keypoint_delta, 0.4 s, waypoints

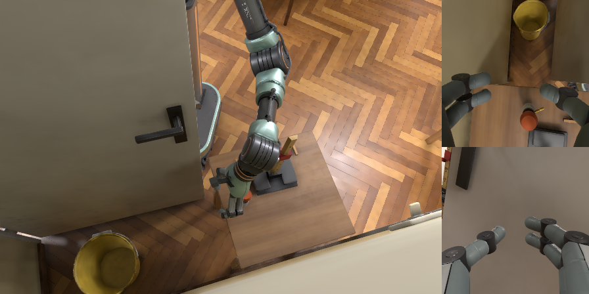R -352 975 530, 57 -2 -82, -75 -42 -51, 24, tips 0 -21 145, 12 20 147, -12 20 146. L 19 914 210, -36 89 -26, -29 16 94, 56, tips 0 37 136, 12 -36 137, -12 -36 137. Base. Camera 1141, 2 93 37, 100 -2 0

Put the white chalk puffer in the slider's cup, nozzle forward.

R503499500504503503498499498t500500500i500501500m500500500 L504501500498500505501499497t500500500i500500500m500500500 B501491497
